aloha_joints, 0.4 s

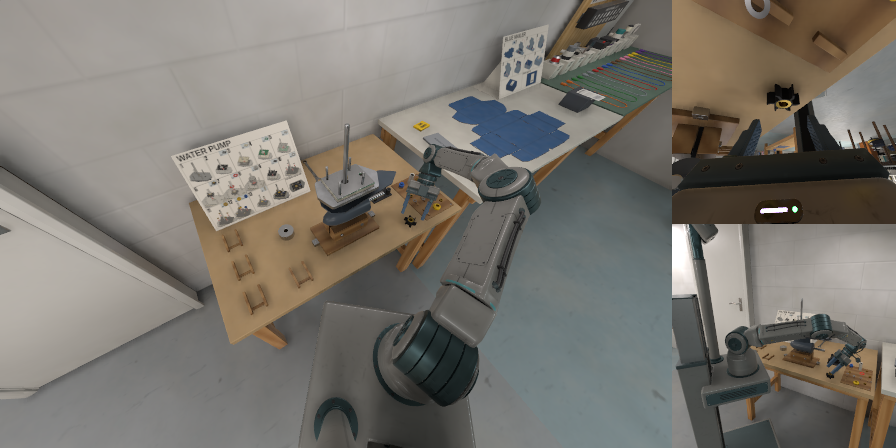R joints 31 74 48 65 -33 96 30, 567 -54 53, -62 18 -76, -27 -96 0, 67. Torso joints 466. Base. Head 9 55. Camera -5 161 742, 57 9 -82, 15 -99 0
[0.544, 1.299, 0.842, 1.139, -0.570, 1.678, 0.530, 0.60, 0.466, 0.000, 0.000, 0.000, 0.153, 0.958]

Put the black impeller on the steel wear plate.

[0.568, 1.323, 0.826, 1.150, -0.534, 1.614, 0.592, 0.60, 0.466, 0.000, 0.000, 0.000, 0.153, 0.958]
